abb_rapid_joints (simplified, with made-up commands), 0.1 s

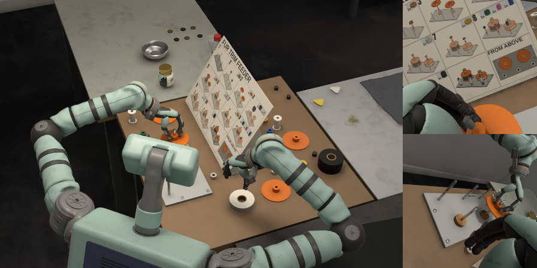R joints 96 76 -33 124 134 -92 33, 482 -120 138, 0 0 -100, 35 94 0, 54, tips 12 6 104, 18 72 106, 4 73 105. L joints 101 75 -57 98 122 -70 41, 636 150 86, -18 -29 -94, -85 53 0, 17, tips 14 -24 104, 17 -52 105, 4 -53 105. Torso joints 41. Base. Camera -651 -495 1428, 67 29 -68, 39 -92 0
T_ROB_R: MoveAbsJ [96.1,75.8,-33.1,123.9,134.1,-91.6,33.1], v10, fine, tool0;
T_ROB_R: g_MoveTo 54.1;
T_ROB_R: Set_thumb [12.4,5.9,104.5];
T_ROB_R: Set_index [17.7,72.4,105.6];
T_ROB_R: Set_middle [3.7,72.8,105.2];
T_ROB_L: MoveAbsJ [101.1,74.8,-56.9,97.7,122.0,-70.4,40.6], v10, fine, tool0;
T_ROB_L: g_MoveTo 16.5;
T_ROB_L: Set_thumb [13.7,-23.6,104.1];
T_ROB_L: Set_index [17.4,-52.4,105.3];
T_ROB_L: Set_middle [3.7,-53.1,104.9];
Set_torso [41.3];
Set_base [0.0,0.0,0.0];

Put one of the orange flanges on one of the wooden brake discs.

T_ROB_R: g_MoveTo 54.0;
T_ROB_R: Set_thumb [12.5,5.6,104.5];
T_ROB_R: Set_index [17.7,72.4,105.5];
T_ROB_R: Set_middle [3.8,73.0,105.2];
T_ROB_L: MoveAbsJ [97.7,74.5,-57.0,98.8,118.9,-67.0,39.2], v200, fine, tool0;
T_ROB_L: g_MoveTo 1.3;
T_ROB_L: Set_thumb [14.5,-32.0,102.0];
T_ROB_L: Set_index [17.0,-46.1,103.2];
T_ROB_L: Set_middle [3.8,-51.0,104.0];
